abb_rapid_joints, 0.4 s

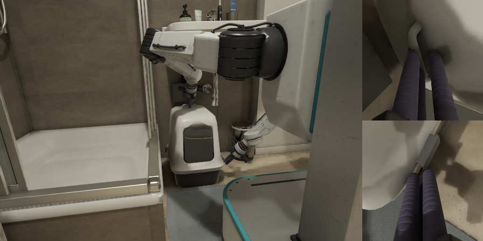R joints 76 10 45 76 2 23 -112, 627 61 121, 45 45 -77, 87 -40 27, 8. L joints 102 36 60 78 -88 -54 -23, 831 239 437, 54 0 -84, -84 0 -54, 18. Torso joints 265. Camera -435 452 712, 95 -12 -28, -13 -99 -4
T_ROB_R: MoveAbsJ [75.5,10.0,44.5,76.4,2.5,22.6,-112.3], vmax, fine, tool0;
T_ROB_R: g_MoveTo 7.9;
T_ROB_L: MoveAbsJ [101.7,35.7,59.9,78.0,-88.4,-53.6,-23.5], vmax, fine, tool0;
T_ROB_L: g_MoveTo 17.5;
Set_torso [264.7];

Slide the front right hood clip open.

T_ROB_R: MoveAbsJ [75.4,9.8,44.7,75.5,2.5,22.7,-112.2], vmax, fine, tool0;
T_ROB_R: g_MoveTo 0.0;
T_ROB_L: MoveAbsJ [101.4,35.8,59.9,78.0,-87.8,-53.7,-24.0], vmax, fine, tool0;
T_ROB_L: g_MoveTo 0.0;
